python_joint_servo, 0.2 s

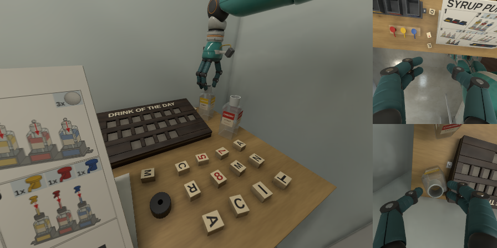R joints 84 58 -70 54 94 -85 -89, 598 -375 155, 0 5 -100, -21 98 5, 48, tips 0 -33 145, 12 32 147, -12 32 146. L joints 67 126 -41 122 -56 92 -66, 277 423 361, 0 0 -100, 0 -100 0, 47, tips 0 33 146, 12 -32 147, -12 -32 147. Torso joints 471. Base. Head -29 32. Camera 187 -43 284, 75 -41 -52, -48 -88 0
right.servo_j([1.474, 1.020, -1.224, 0.943, 1.639, -1.489, -1.557])
right.gripper.move(0.048)
right.move_thumb(0.000, -0.033, 0.145)
right.move_index(0.012, 0.032, 0.147)
right.move_middle(-0.012, 0.032, 0.146)
left.servo_j([1.173, 2.201, -0.713, 2.131, -0.985, 1.604, -1.157])
left.gripper.move(0.047)
left.move_thumb(0.000, 0.033, 0.146)
left.move_index(0.012, -0.032, 0.147)
left.move_middle(-0.012, -0.032, 0.147)
torso.move(0.471)
base.move(0.000, 0.000, 0.000)
head.move(-0.500, 0.550)

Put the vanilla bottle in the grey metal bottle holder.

right.servo_j([1.462, 1.015, -1.223, 0.940, 1.635, -1.477, -1.558])
right.move_index(0.012, 0.033, 0.146)
right.move_middle(-0.012, 0.033, 0.146)
left.gripper.move(0.048)
